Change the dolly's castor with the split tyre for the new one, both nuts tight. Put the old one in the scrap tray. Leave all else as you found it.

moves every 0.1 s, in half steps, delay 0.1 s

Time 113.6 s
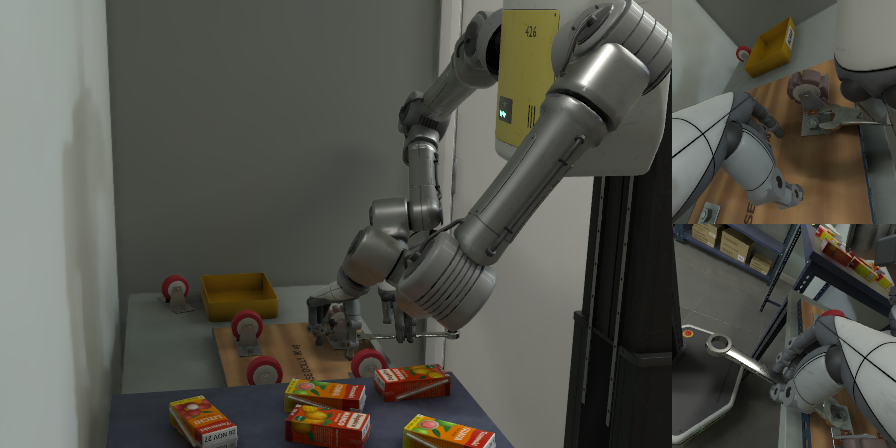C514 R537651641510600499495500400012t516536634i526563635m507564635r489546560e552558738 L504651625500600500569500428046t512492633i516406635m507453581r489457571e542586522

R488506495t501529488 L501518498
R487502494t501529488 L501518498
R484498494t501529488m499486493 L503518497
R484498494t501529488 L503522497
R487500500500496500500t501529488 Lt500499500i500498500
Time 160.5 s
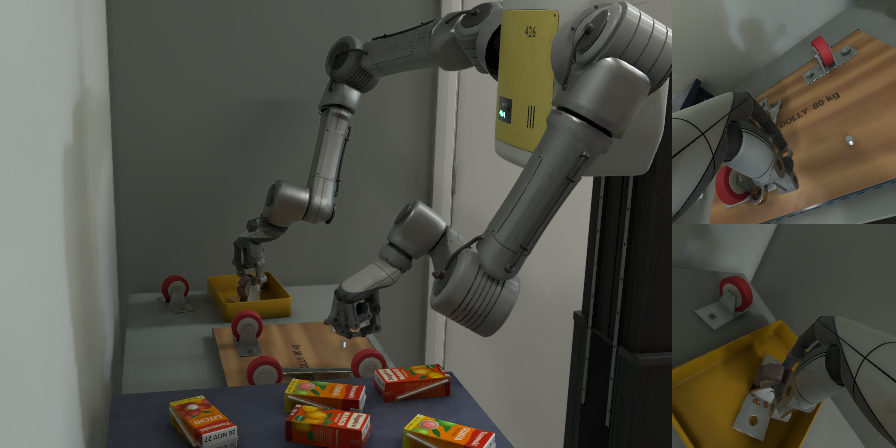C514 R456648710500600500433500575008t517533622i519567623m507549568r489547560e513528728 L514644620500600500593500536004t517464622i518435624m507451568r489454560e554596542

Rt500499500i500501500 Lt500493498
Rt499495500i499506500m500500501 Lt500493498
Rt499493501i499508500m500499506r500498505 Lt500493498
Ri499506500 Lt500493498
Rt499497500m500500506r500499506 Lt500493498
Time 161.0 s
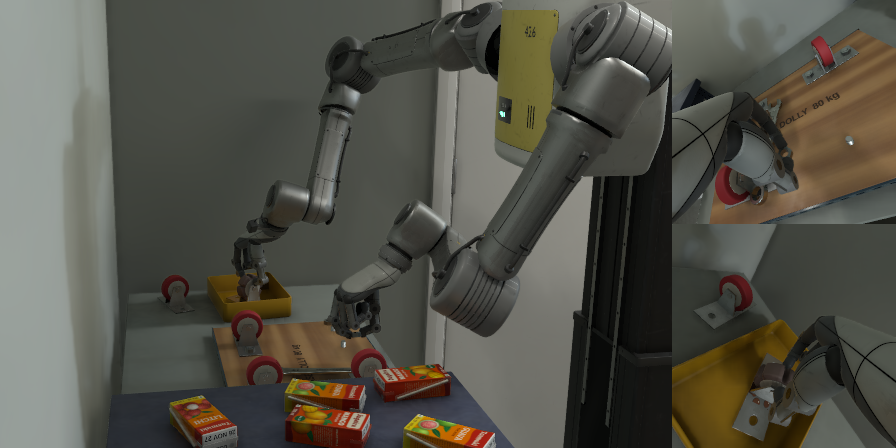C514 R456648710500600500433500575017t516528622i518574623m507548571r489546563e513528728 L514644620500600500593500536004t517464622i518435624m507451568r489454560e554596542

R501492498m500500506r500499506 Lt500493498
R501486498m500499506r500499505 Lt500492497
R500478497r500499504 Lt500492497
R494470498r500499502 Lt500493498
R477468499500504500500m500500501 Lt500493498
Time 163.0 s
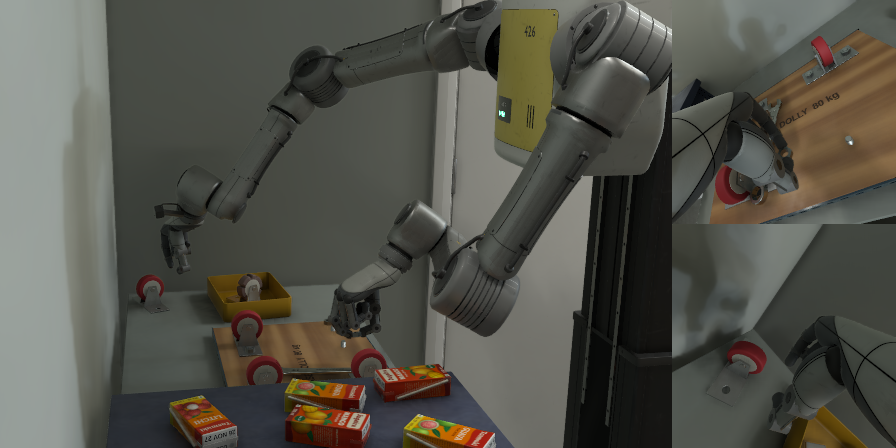C514 R414641709500600500448500585024t515522622i517579623m507547580r489543571e495533705 L514644620500600500593500536004t517464622i518435624m507451568r489454560e554596542

R501496498 Lt500493498
R496494499 Lt500493498
R487492497 Lt500493498
R473490495502498501500 Lt500492497
R457488496 Lt500492497
R451494496500498500500 Lt500493497
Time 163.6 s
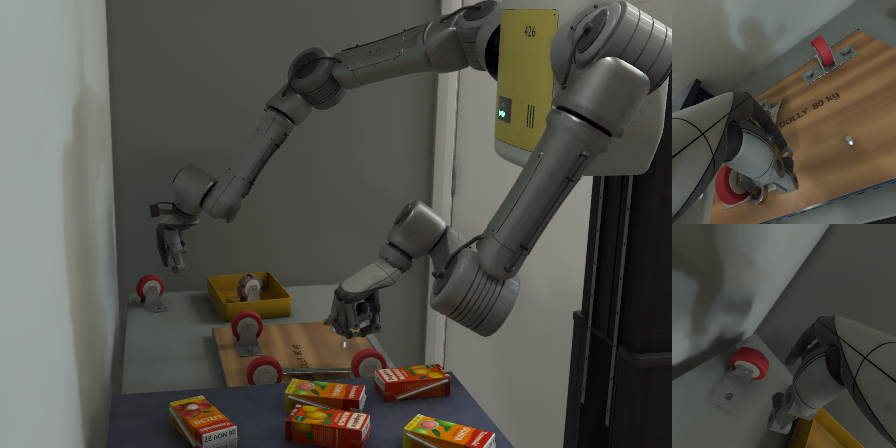C514 R410640709500600500448500585024t515522622i517579623m507547580r489543571e493534703 L514644620500600500593500536004t517464622i518435624m507451568r489454560e554596542

R457500496500496500500 Lt500493498
R474504497 Lt499493498
R490504497 Lt499493498
Lt500493498
Lt500493498
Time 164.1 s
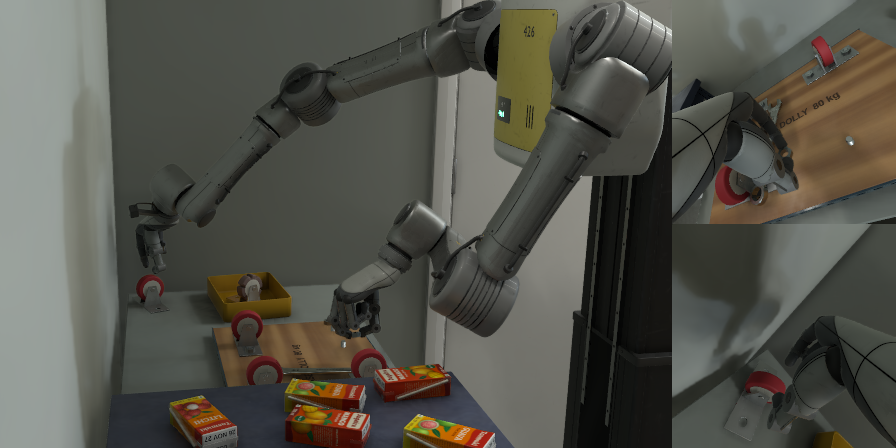C514 R400641708500600500446500584024t515522622i517579623m507547580r489543571e490542692 L514644620500600500593500536004t517464622i518435624m507451568r489454560e554596542

Lt500493498
R504496498502500501500 Lt500493498
Lt500493498
Lt500493498
Lt500493498
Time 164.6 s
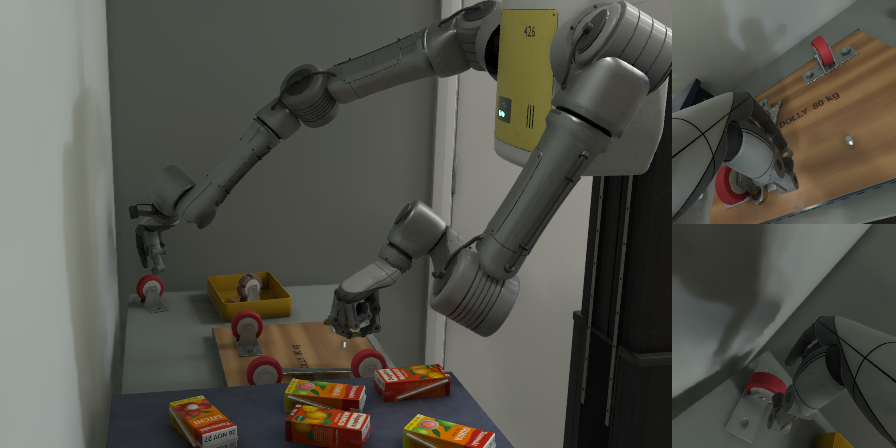C514 R400641708500600501446499584024t515522622i517579623m507547580r489543571e491542692 L514644620500600500593500536004t517464622i518435624m507451568r489454560e554596542

Lt500493498
Lt500493498
R506496499 Lt500493498
Lt500492498
Lt500492498
Lt500492497
Lt500493497
R505498497 Lt499493497
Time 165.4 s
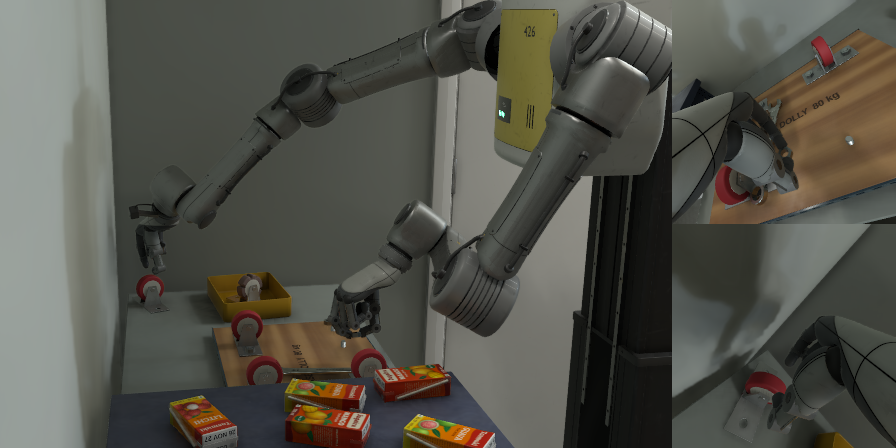C514 R400641708500600501446499584024t515522622i517579623m507547580r489543571e491541692 L514644620500600500593500536004t517463622i518435624m507451568r489454560e554596542

R505502497 Lt499493498
R505510497500498500500 Lt499493498
R503516497 Lt499493498
R503518497 Lt499493498
R504518495 Lt499493498
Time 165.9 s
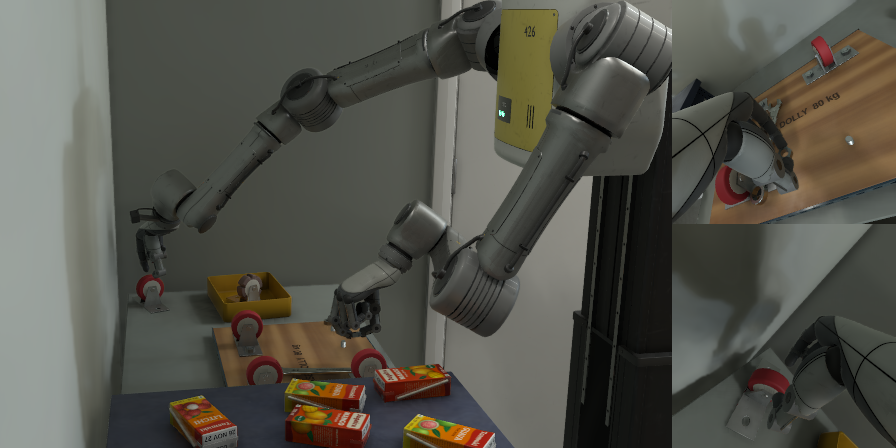C514 R400645708500600500445500584024t515522622i517579623m507547580r489543571e491546689 L514644620500600500593500536004t517464622i518435624m507451568r489454560e554596542

R506516499500500500500 Lt499493498
R506510499 Lt499492498
R504502498 Lt499492498
Lt499492497
Lt499493497
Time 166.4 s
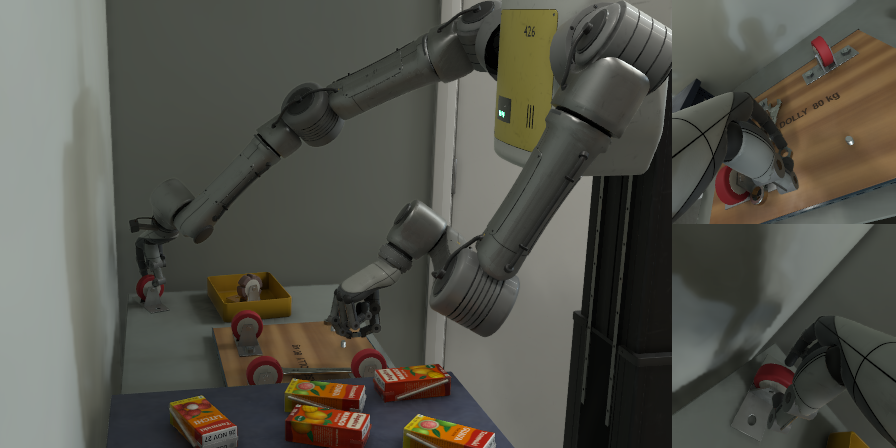C514 R400649708500600500445500584024t515522622i517579623m507547580r489543571e492551685 L514644620500600500593500536004t517463622i518435624m507451568r489454560e554596542

Lt499493497
Rt500504500i500497500 Lt499493498
Rt501507500i501493500 Lt499493498
R507494498t502510501i501490501 Lt499493498
Rt502511500i501489500 Lt499493498
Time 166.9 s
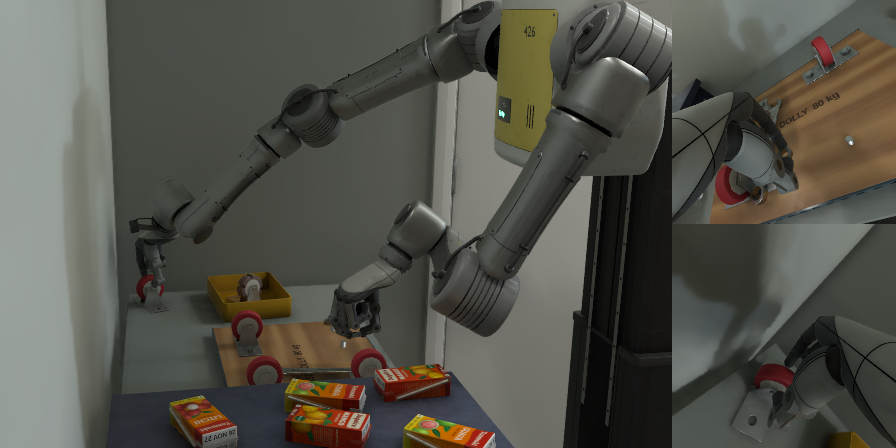C514 R400649708500600500445500584020t516525622i517576623m507547580r489543571e492551685 L514644620500600500593500536004t517464622i519435624m507451568r489454560e554596542

Rt501504500i501495500 Lt499493498
Rt500504499i501495498m500500499r500500499 Lt499492498
Rt500507498i501492497m500500497r500500497 Lt499492498
Rt501512496i502488495m500500496 Lt499492497
Rt501512496r500500497 Lt499493497
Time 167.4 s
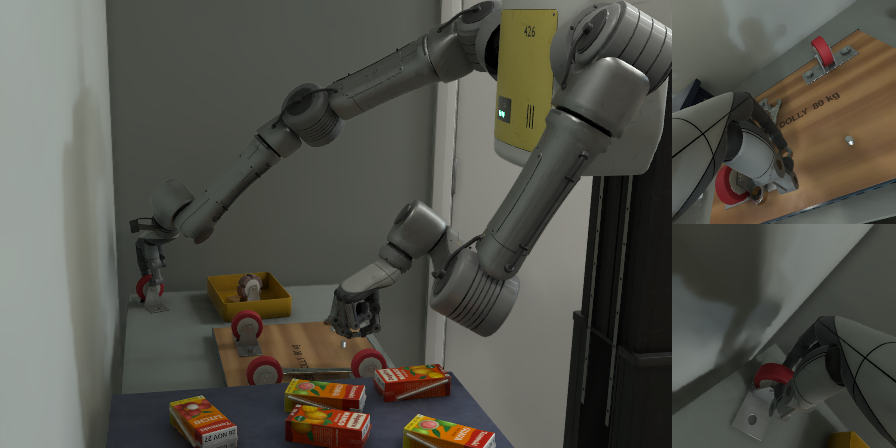C514 R400649708500600500445500584006t517534622i518566623m507547578r489543569e492551685 L514644620500600500593500536004t517463622i518435624m507451568r489454560e554596542

Rt501513496i502489495m500500497r500500497 Lt499493497
Rt501512496m500500497r500500497 Lt499493498
Rt501512496m500500497r500500497 Lt499493498
Rt501512496m500500497r500501497 Lt499493498
Rt501512496m500500497r500501497 Lt499493498
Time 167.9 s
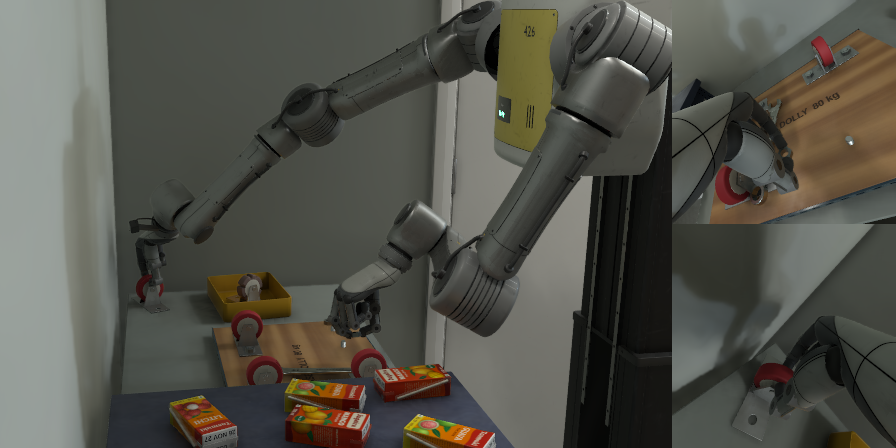C514 R400649708500600500445500584005t517535622i518566623m507547573r489543565e492551685 L514644620500600500593500536004t517464622i519435624m507451568r489454560e554596542

Rt501512496m500500497r500501497 Lt499493498
R507492498t501512496m500500497 Lt499492498
Rt501512496m500501497r500501498 Lt499492498
Rt501512496 Lt499492497
Rt501512496m500501499r500502499 Lt499493497
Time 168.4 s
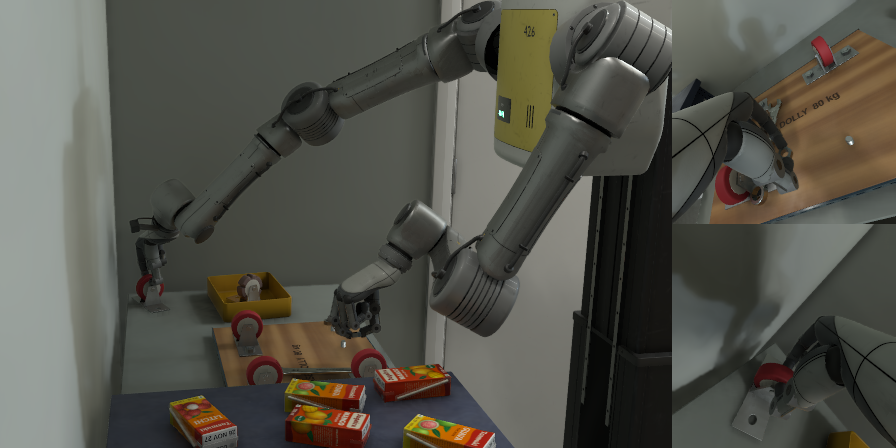C514 R400649708500600500445500584005t517535622i518566623m507547569r489545561e492550686 L514644620500600500593500536004t517464622i518435624m507451568r489454560e554596542

Rt501512496 Lt499493497
Rt501512496 Lt499493498
R507490498t501512496 Lt499493498
R507484498t501512496 Lt499493498
R507476498t501512496e493476512 Lt499493498
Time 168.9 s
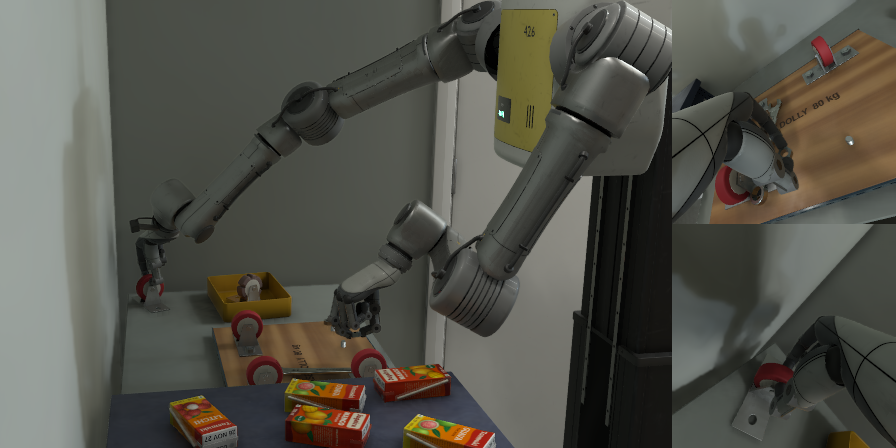C514 R400648708500600500445500584006t517535622i518566623m507548568r489547560e492549686 L514644620500600500593500536004t517464622i519435624m507451568r489454560e554596542

R508468496500496500500t501512496 Lt499493498
R519456490500488500500t501512496 Lt499493498
R534448481500478500500t501512496 Lt499492498
R554448472498462499500t501512496 Lt499492498
R572452463498450499500t501512496 Lt499492497
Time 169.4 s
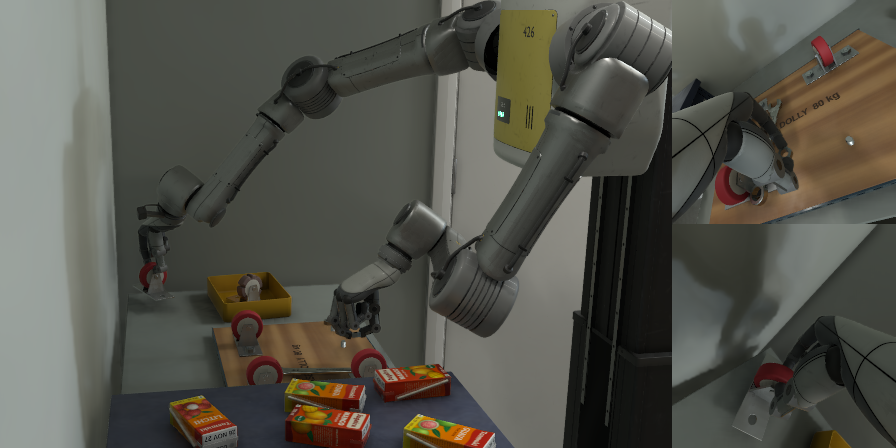C514 R405638705500600501435499576006t517535622i518566623m507548568r489547560e493531704 L513644620500600500593500536004t517464622i518435624m507451568r489454560e554596542

R581460458498442499500t501512496e542438581 Lt499493497
R582468454498438499500t501512496e542454568 Lt499493497
R584476452497438497500t501512496e547466562 Lt499493498
R584480452497438497500t501512496e549472556 Lt499493498
R582482454497436497500t501512496e546478548 Lt499493498
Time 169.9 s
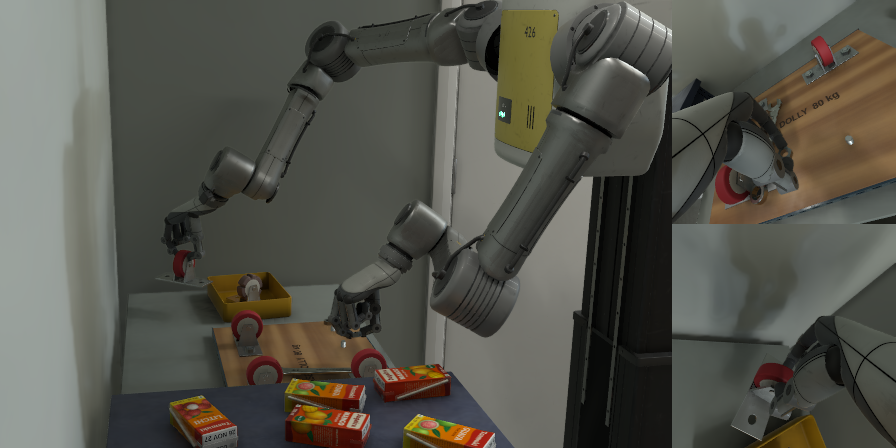C514 R426630694499600501405499531006t517535622i518566623m507548568r489547560e506518724 L514644620500600500593500536004t517464622i519435624m507451568r489454560e554596542

R584486455498436499500t501512496e545482543 Lt499493498
R584488455498438499500t501512496e542488537 Lt499492498
R585490454498438499500t501512496e540494533 Lt499492498
R584492452497436497500t501512496e538498529 Lt499492497
R582492454497436497500t501512496e532498524 Lt499493497
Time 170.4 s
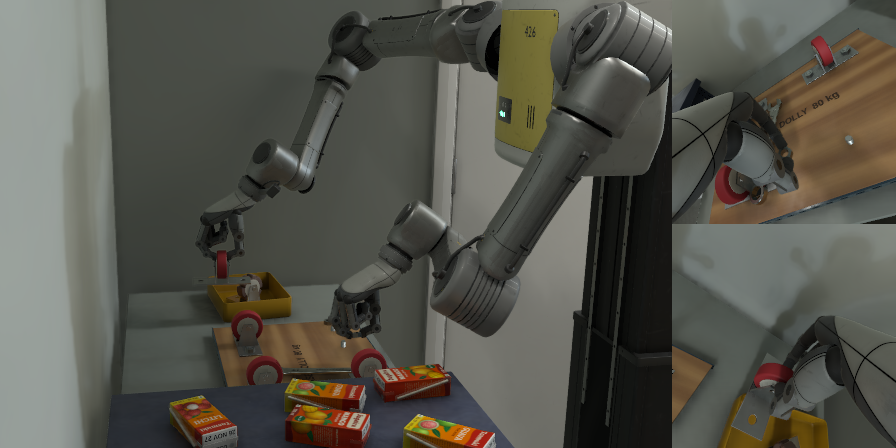C514 R446627683499600501402499480006t517535622i518566623m507548568r489547560e515515732 L514644620500600500593500536004t517464622i518435624m507451568r489454560e554596542

R582496454498438499500t501512496 Lt499493497
R584498455498438499500t501512496 Lt499493498
R581496455498436499500t501512496 Lt499493498
R584500455500436497500t501512496 Lt499493498
R582504454500438497500t501512496 Lt499493498
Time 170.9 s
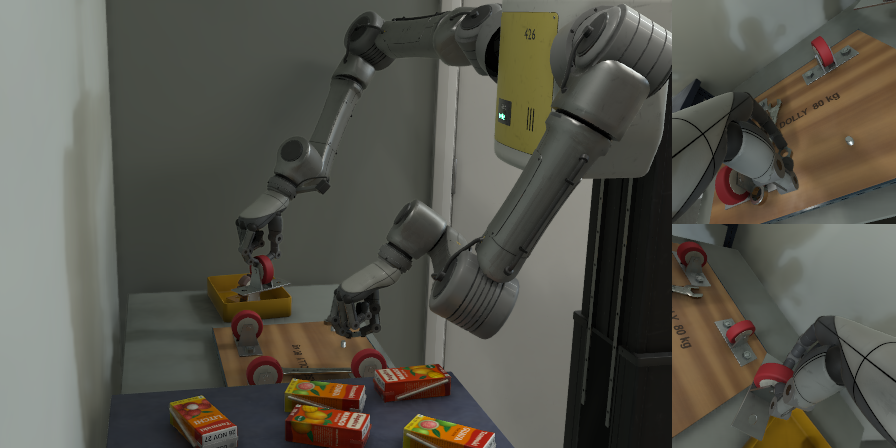C514 R467626671499600500430499429006t517535622i518566623m507548568r489547560e523515738 L514644620500600500593500536004t517464622i519435624m507451568r489454560e554597542

R582506454498438499500t501512496 Lt499493498
R582508454498436499500t501512496 Lt499493498
R582512454501436498500t501512496 Lt499492498
R581520453501438498500t501512496 Lt499492498
R577526454500440497500t501512496 Lt499492497
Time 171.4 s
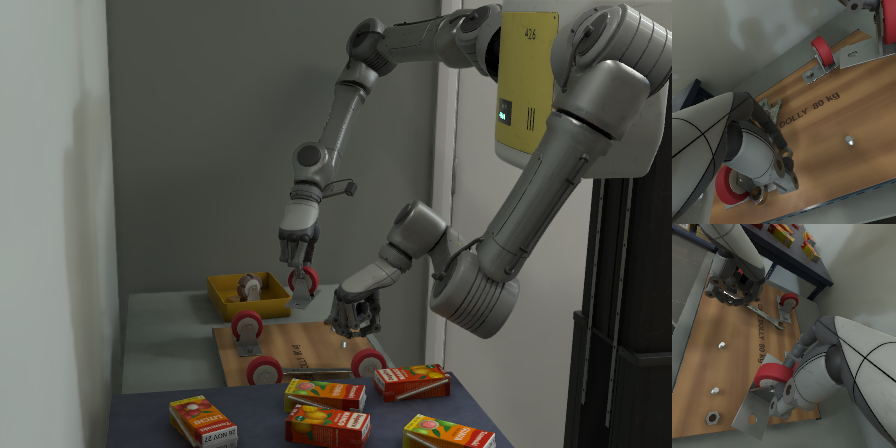C514 R491629658499600501486500401006t517535622i518566623m507548568r489547560e521520736 L514644620500600500593500536004t517464622i519435624m507451568r489454560e554597542

R569534461498448499500t501512496 Lt499493497
R554538469498458499500t501512496 Lt499493497
R535530480501474498500t501512496 Lt499493498
R517518488501488498500t501512496 Lt499493498
R508508496t501512496 Lt499493498
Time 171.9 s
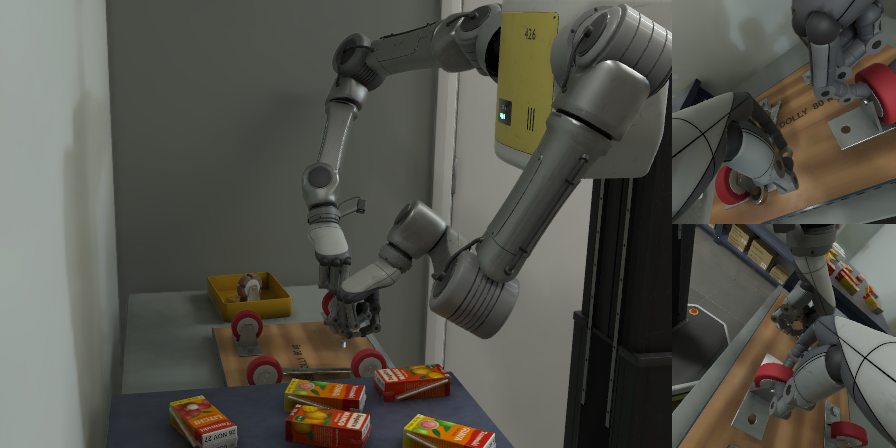C514 R505637650500600500522500402006t517535622i518566623m507548568r489547560e516527731 L514644620500600500593500536004t517464622i519435624m507451568r489454560e554597542

Rt501512496 Lt499493498
Rt501512496i502489496 Lt499493498
Rt501512496 Lt499492498
Rt501512496 Lt499492498
Rt501512496 Lt499492497
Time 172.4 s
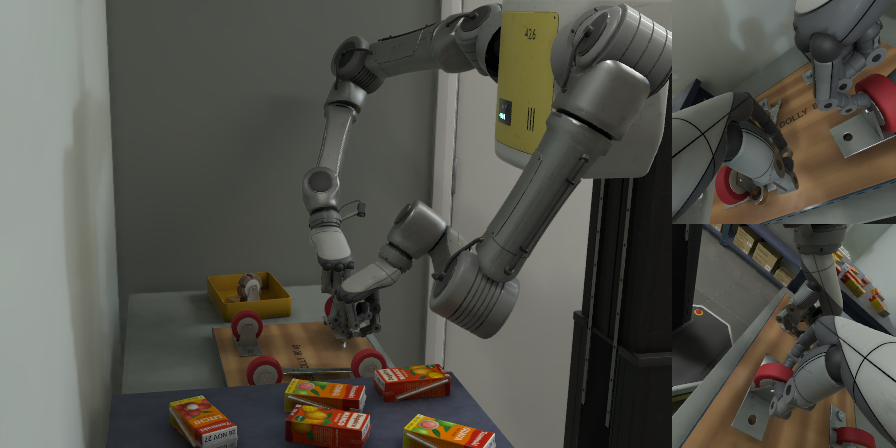C514 R506638650500600500524500403006t517535622i519566623m507548568r489547560e516528731 L514644620500600500593500536004t517464622i519435624m507451568r489454560e554597542

R500500497t501512496 Lt499493497
R498502499t501512496 Lt499493497
Rt501512496 Lt499493498
R501498498t501512496 Lt499493498
Rt501512496 Lt499493498
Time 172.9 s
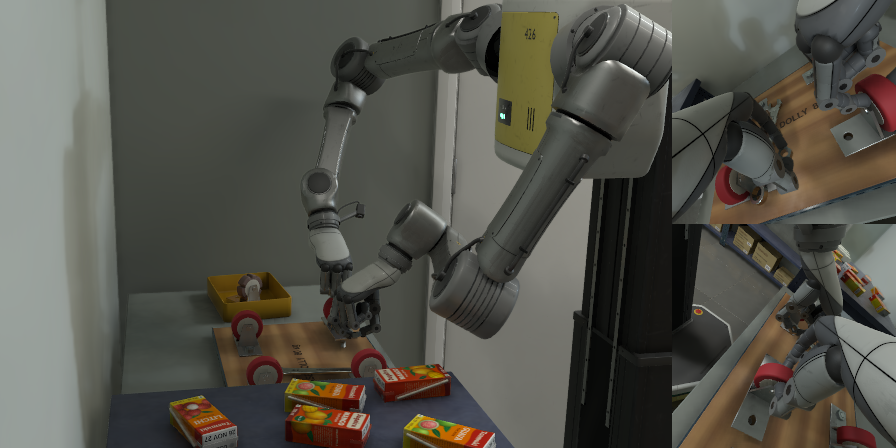C514 R505639650500600500524500403006t517535622i519566624m507548568r489547560e516529731 L514644620500600500593500536004t517464622i519435624m507451568r489454560e554597542

Rt501512496 Lt499493498
Rt501512496 Lt499493498
Rt501512496 Lt499493498
R501500498 Lt499492498
R501502498500502500500 Lt499492498
R504504498 Lt499492497
R504506498 Lt499493497
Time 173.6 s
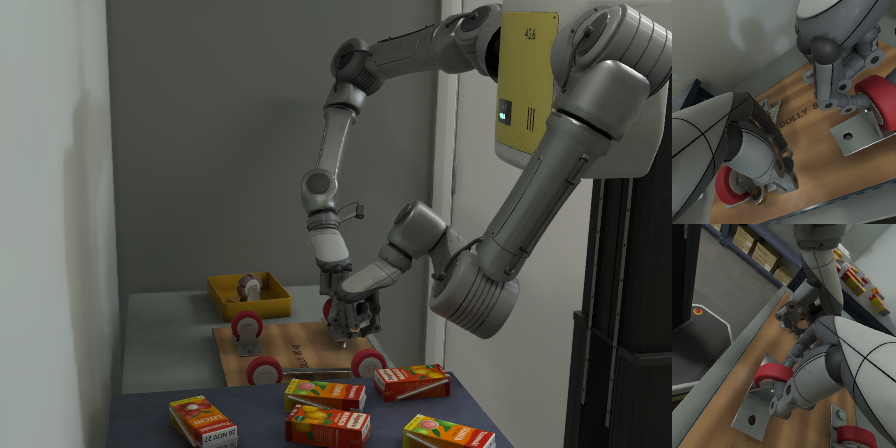C514 R505640650500600500523500403006t517535622i519566624m507548568r489547560e516530731 L514644620500600500593500536004t517463622i518435624m507451568r489454560e554597542

R501508498502502501500 Lt499493497
R501508498 Lt499493498
R501510498 Lt499493498
R504510498 Lt499493498
R504508498 Lt499493498
